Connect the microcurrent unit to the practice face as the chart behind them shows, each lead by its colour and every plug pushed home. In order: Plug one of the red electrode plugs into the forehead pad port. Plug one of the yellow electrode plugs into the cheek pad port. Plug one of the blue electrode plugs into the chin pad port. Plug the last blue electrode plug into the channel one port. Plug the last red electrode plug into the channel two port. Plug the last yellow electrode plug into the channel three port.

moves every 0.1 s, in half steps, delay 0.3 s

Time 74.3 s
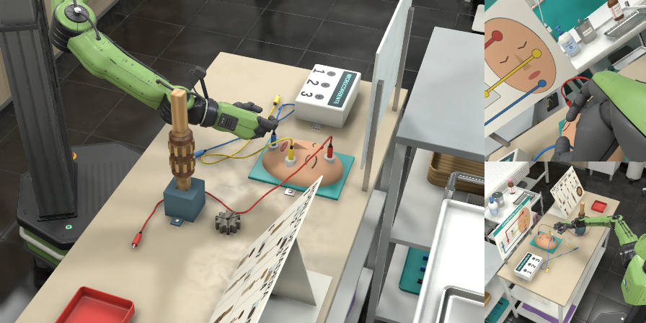C540 R516751597563541566570507429013t518527607i517566608m507544574r490540566e409700610

R486538476447514523500
R484536484447514523500
R483532494450514521500
R483528506454512519500
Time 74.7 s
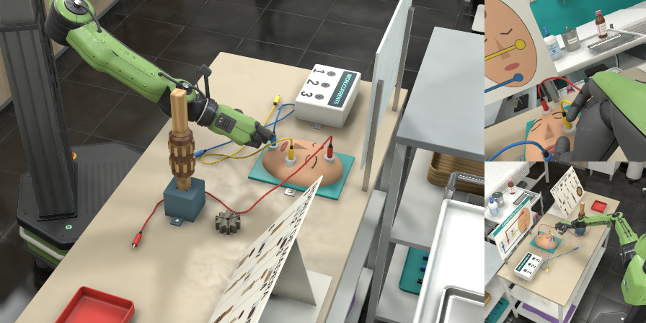C540 R514759590560567542562493422013t518527607i517566608m507544574r490540566e408695609

R484522516458512518500
R485518527462512520500
R485512533466512521500
R482506538469512525500
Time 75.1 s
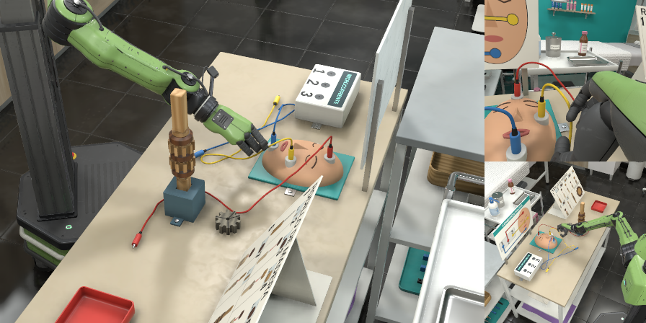C540 R510767588552585509558473423013t518527607i517566608m507544574r490540566e407699610

R480502540471512529500
R474500541474510534500
R466498541476510536500
R458498536480512542500
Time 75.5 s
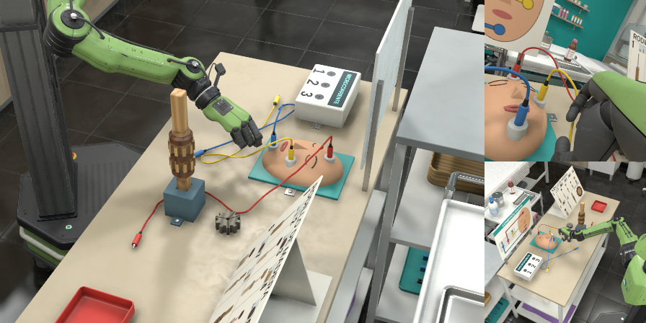C540 R506769594536591482556463426013t518527607i517566608m507544574r490540566e405709614

R452500533483514548500
R444508532488514555500
R441514530494512558500
R449516523501510550500
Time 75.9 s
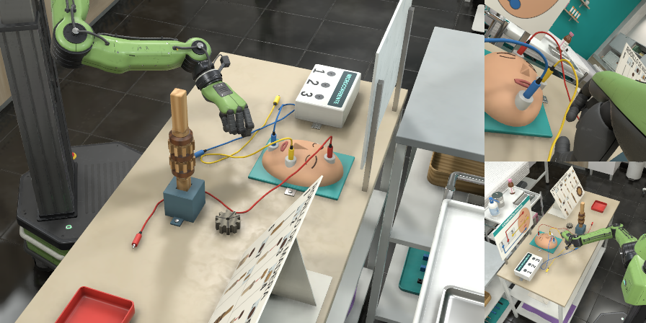C540 R497769602507593465560468427013t518527607i517566608m507544574r490540566e407720620

R462514518504508539500
R472512513503504528500
R481508510502502518500
R491504505501502510500
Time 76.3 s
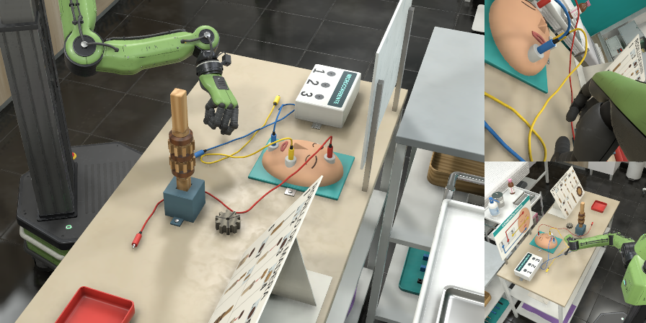C540 R484771607470588463563489423013t518527607i517566608m507544574r490540566e411729627

hold
R500500500
hold
R498500500
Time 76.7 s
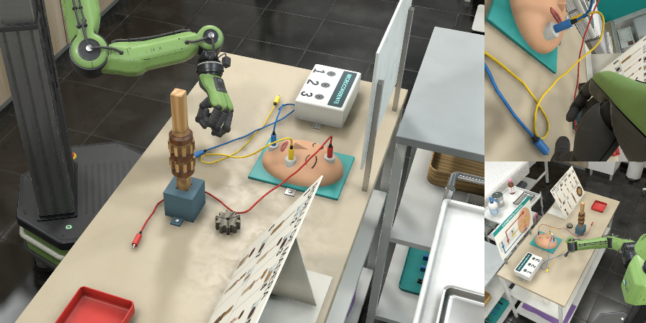C540 R480773609459584465562497422013t518527607i517566608m507544574r490540566e412731629

R492508495
R485518490498500502500
R474528481498500504500
R466536476496502504500
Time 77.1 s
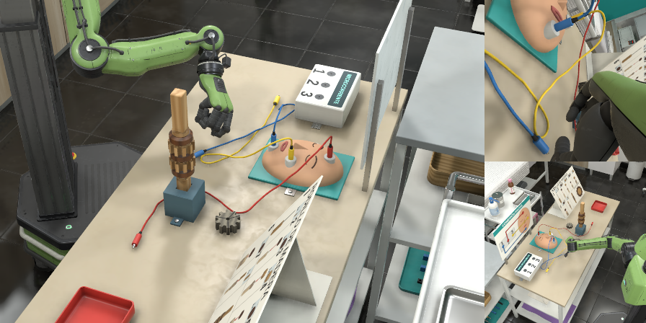C540 R480773609459584464562497422013t518527607i517566608m507544574r490540566e412731629

R462540474
R464538476498500502500
R476532483
R487524493502500500500
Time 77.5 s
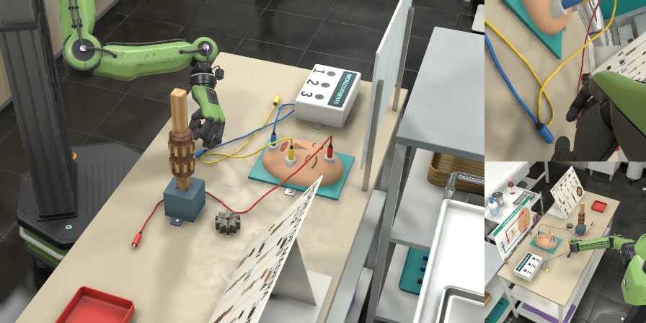C540 R473781604457582463562497421013t518527607i517566608m507544574r490540566e406730627

R496518500
R500514502502500498500
R504508502
R508504505502500498500
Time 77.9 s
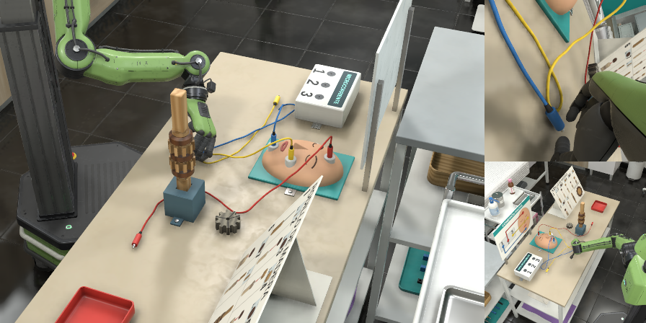C540 R469786602456582463562498421013t518527607i517566608m507544574r490540566e404730626

R511502509502500498500
R515500514504500496500
R515500514
R515500512504500498500
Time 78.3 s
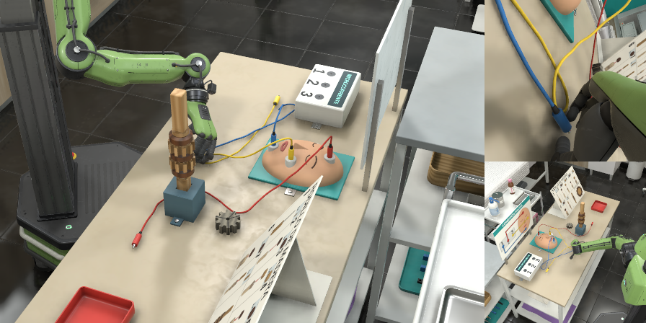C540 R471788602457583465562498421013t517527607i517566608m507544574r490540566e404731627

R513500509
R509502507502500498500t500501500
hold
R502504502
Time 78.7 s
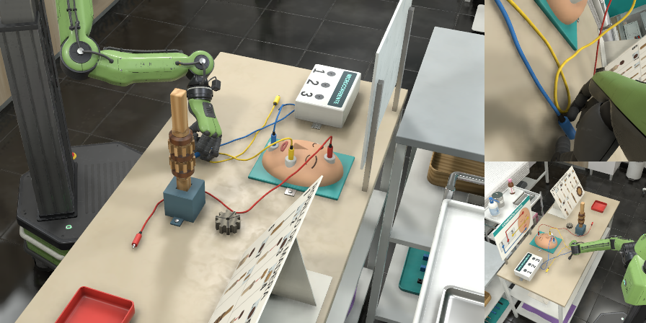C540 R474788605459585467562500421013t517527607i517566608m507544574r490540566e406733629

hold
Rt501500500
hold
Rt501499500
Rt501503500i501496500
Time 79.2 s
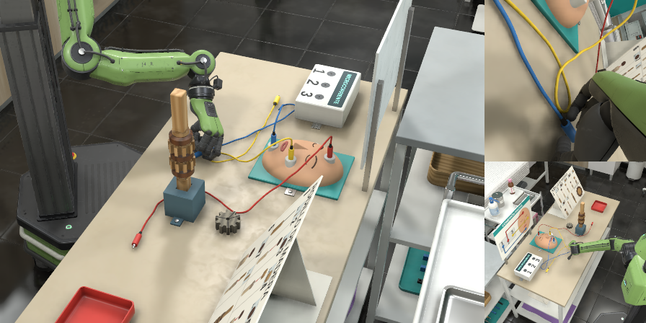C540 R475788606459585468562500421012t517528606i517566607m507544574r490540566e406733630

Rt500504500
Ri500495500
R500504500500500500500t500503500i500496500
Ri500496501
Rt500502500i500496501
Rt500502500i500496500
Rt500503500i500495500
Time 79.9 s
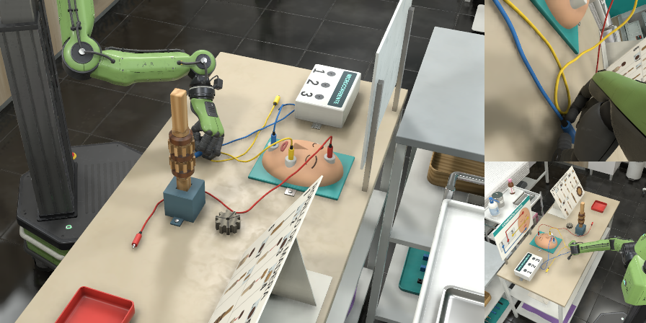C540 R475788606460586468562499421006t517532606i518562607m507544574r490540566e407733630

hold
Rt500500499i500498499
R496504500t501504497i501495497m500500498r500500498
Rt502508496i502492496m500500497r500500497
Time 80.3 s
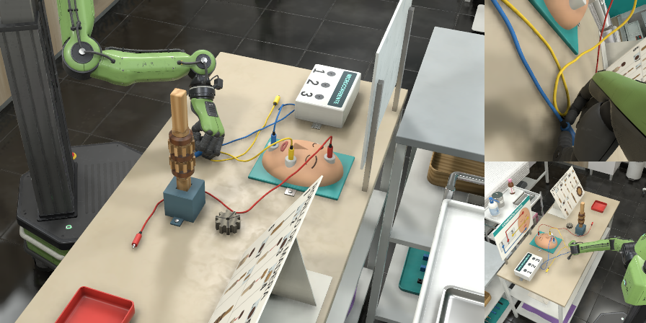C540 R475788606460586468562499421002t517534606i518559608m507544574r490540566e407733630

Rt501509496i501491496m500500497
R498498500m500500497r500500497
R498492502498500502500m500500497r500500497
R502480502t501507497i501492497m500500497
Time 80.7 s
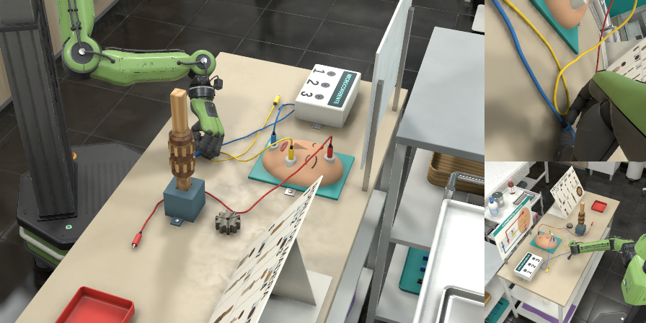C540 R475788606460586468562499421002t518535606i519559607m507544572r490540564e407733630

R506468505496500500500t501505498i501495498m500500497r500500497
R513456509496500500500t501504498i501496498m500500497
R519452514m500500497r500501497
R519456514498500502500m500500497
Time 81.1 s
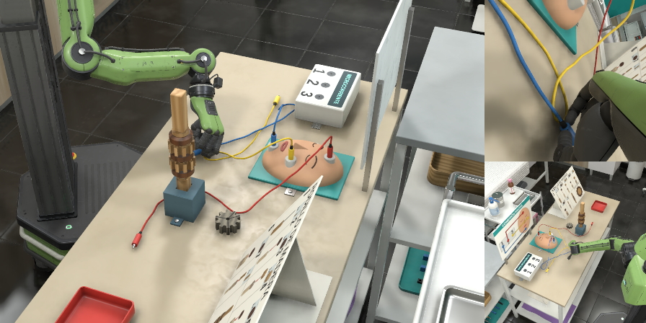C540 R475786606459585467562499421002t517535606i518558607m507544569r490540561e407732629

R513466511t500504498
R509476509m500501498r500501499
R506486505
R504492502
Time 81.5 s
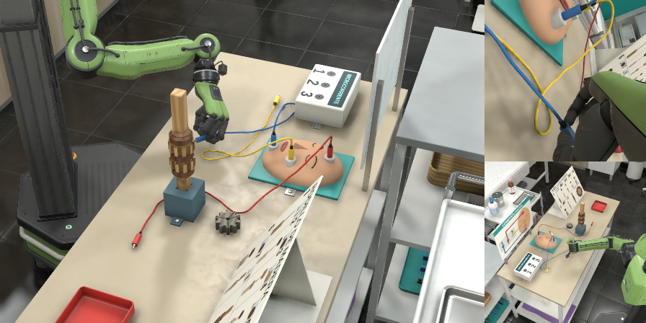C540 R479776609459584465562497421002t518535606i519558608m507544565r490541557e411731629

hold
hold
hold
R513494509503500494500
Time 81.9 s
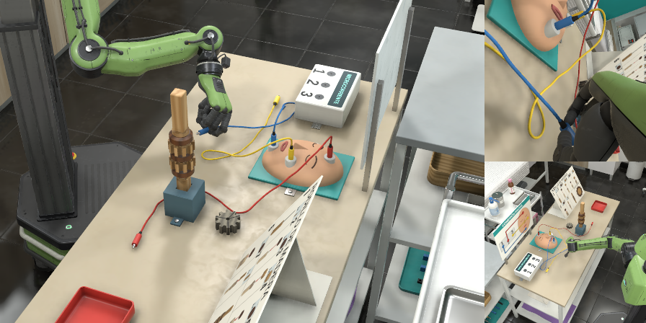C540 R480773610459584465562497421002t518535606i519558608m507545563r490542557e412731629

R530488519505500486500
R549482531508500479500
R562476539511498471500
R574470546514498465500
R579468552516498461500
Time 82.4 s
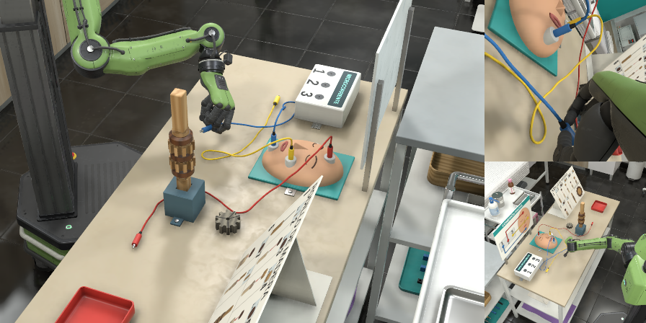C540 R483772612463586466561496421002t518535606i519558608m507545563r490542557e413731629

R583470557518498462500
R582476559520496462500r500501500
R580480561522496460500t501505498i501495498r500501499
R578482562524496460500t501506497i501494497
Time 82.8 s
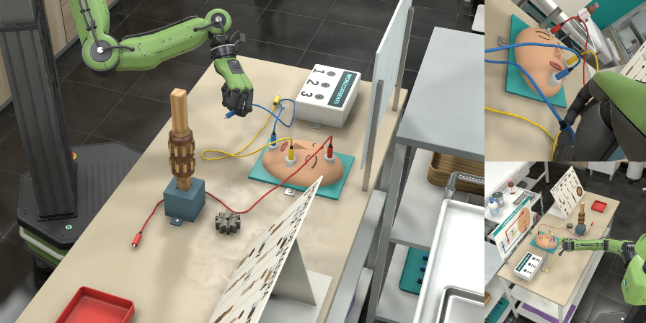C540 R501765623489597477560488421002t518535606i519558608m507545563r490542557e421735636

R578482564524496460500t501507496i501493496
R580484565526496462500t501508496i501492496
R580484565528496463500t501509495
R578482564528496461500
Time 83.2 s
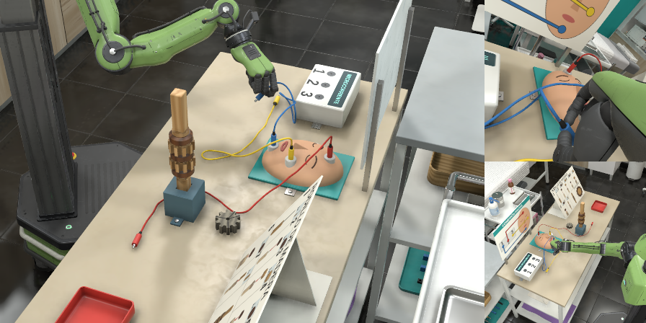C540 R519761637517598494558485420002t518535606i519558608m507545563r490543556e427738643

R578484562530496461500
R578486560532496461500
R578492560532496463500
R574500558532496463500
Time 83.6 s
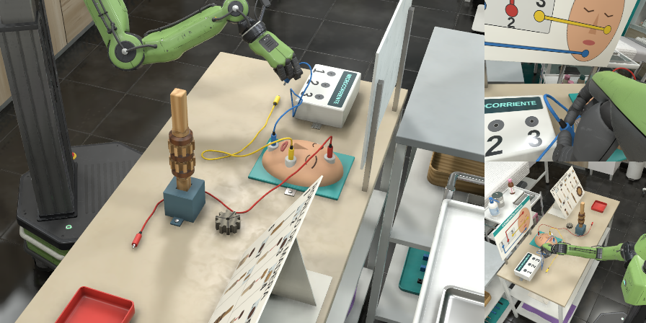C540 R537757652543589515557486419002t518535606i518558608m507545563r490543556e433741653

R567508555534496465500
R557514550531496469500
R542522541525496474500
R527526529518496482500
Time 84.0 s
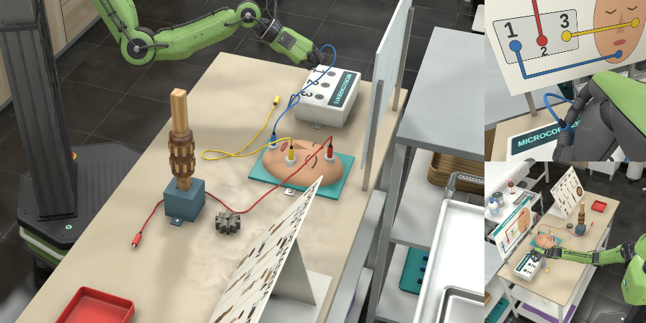C540 R555755666564568536556491418002t518535606i518558608m507545563r490543556e438743663

R514528516511498489500
R507526509507498495500t500508496i501493496m500500499
R502524504t500505498i501495498
R500518502t500504498i501496498
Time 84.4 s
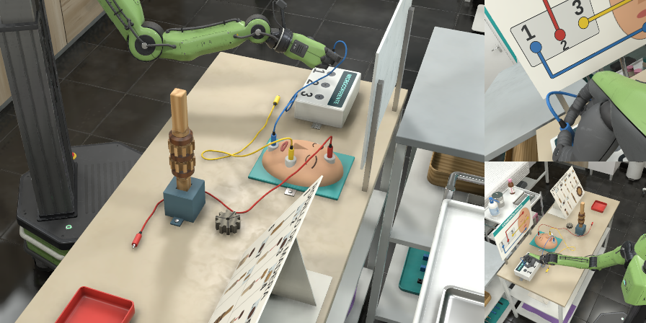C540 R563759675572550548557496418002t518535606i518558608m507545563r490543556e441744669

R500510500m500500501
hold
R500500500
hold
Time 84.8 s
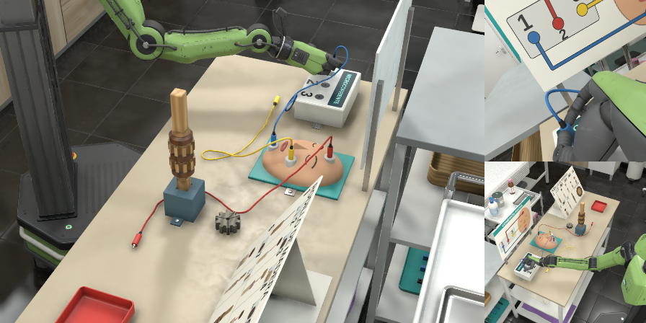C540 R564763676572548550558497419002t518535606i519558608m507545562r490543556e441744670

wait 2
R500500502496498504500
R501502506491498507500
R501500506489498509500
R502502504491498507500
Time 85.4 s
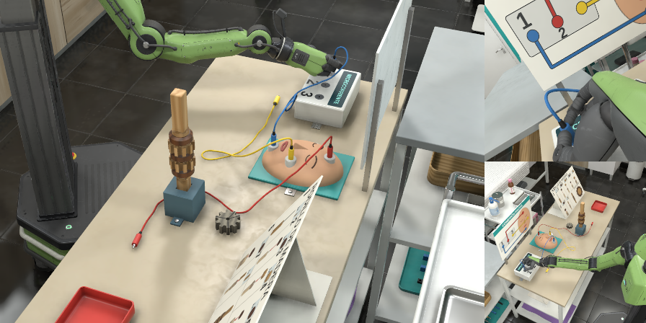C540 R564764675572548550558497419002t518535606i519558608m507545563r490543556e441744670

R500506502496498504500
R500510502
R500510500
R500508500
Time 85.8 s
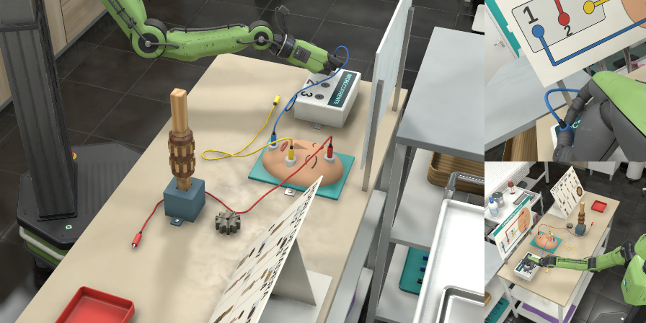C540 R564764676569555547560495420002t518535606i519558608m507545563r490543556e442744671

R500506500
R500506500
hold
R498504500
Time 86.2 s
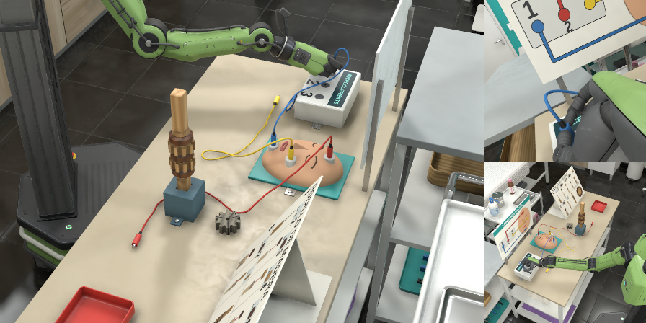C540 R564766676568555548560495420002t518535606i519558608m507545563r490543556e442744671

Rt500505498i501495498
R500504500t500506497i501494497
Rt500507497i501493497m500500499
Rt500508496
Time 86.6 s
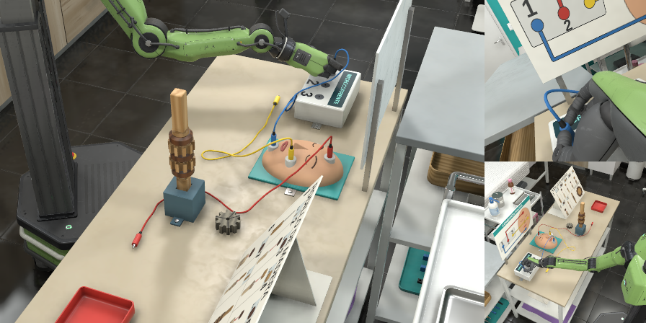C540 R564767677568555548560495420002t518535606i519558607m507545563r490543556e442744671

Rt501511495i502490495
R498504500498500504500t501518490i503484490m500500501r500500501
R496504498495500508500t502520488i504482488
R496504498493500507500t502521487
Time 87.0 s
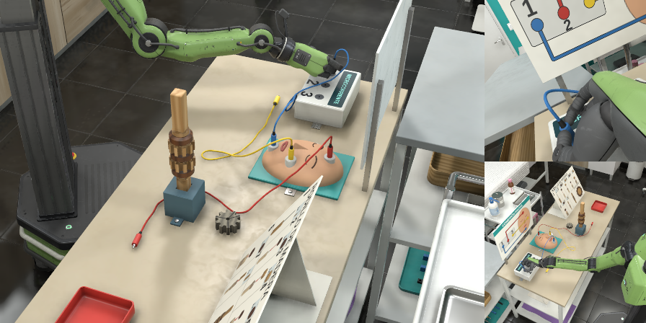C540 R564767677568555548560495420002t518535606i519558608m507545563r490543556e442744671

R496506498493500507500t502521487i504481487m500500499r500500499
R496508498495500510500
R494510497495500510500
hold
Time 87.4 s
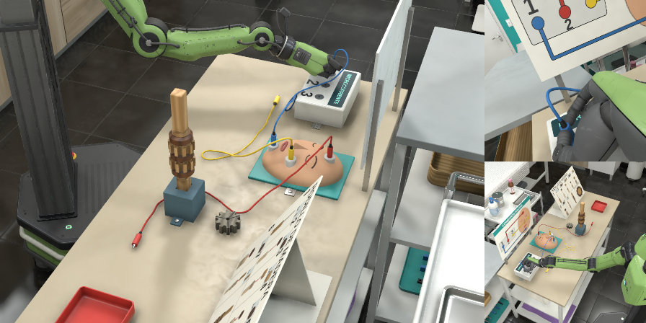C540 R564767676566559546560494421002t519535606i518558608m507545564r490543557e443744671

hold
hold
hold
hold
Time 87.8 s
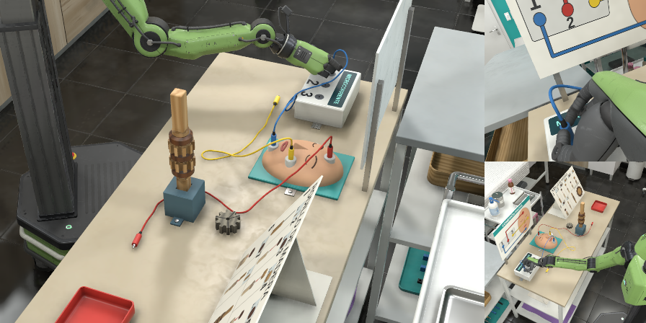C540 R563767676564563544561494421001t519535607i518558608m507545562r490543556e443743671

hold
R496510498
hold
R494514497
R496518498
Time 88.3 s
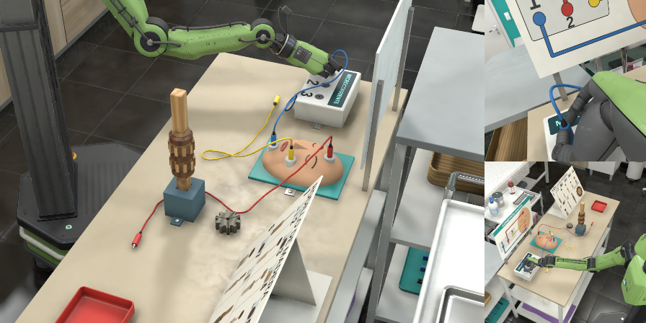C540 R563767676563563544561494421001t520536606i518558608m507545562r490543556e443743671

R496520498
R496522500
R496524500
R494526499500500504500
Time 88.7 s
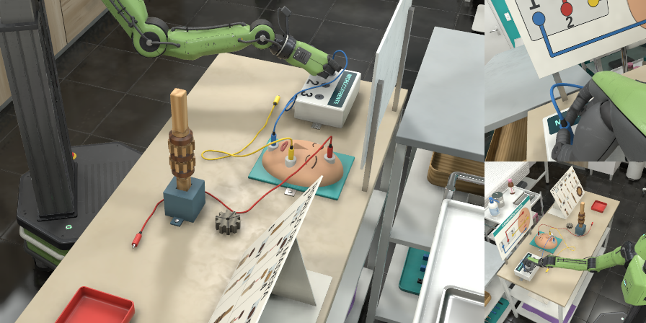C540 R563768676564563544561494421001t520536606i518558608m507545562r490543556e443743671

R494528499
R496528500500500504500t498519487
R496526500
hold
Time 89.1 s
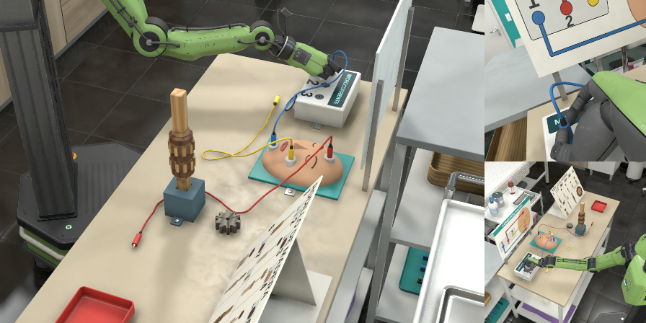C540 R563769676564563544561494421001t521536606i518558608m507545562r490543556e443743671

hold
R498514500
R500508500
R500504500
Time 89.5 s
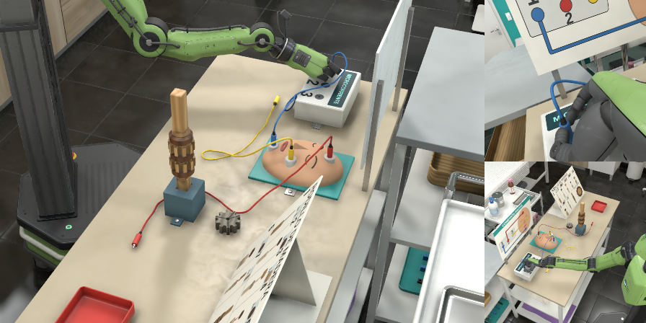C540 R563770676564563544561494421001t522536606i518558608m507545562r490543556e443743671

R500500500
R500498500
R500496500
Rt496516490i504483489
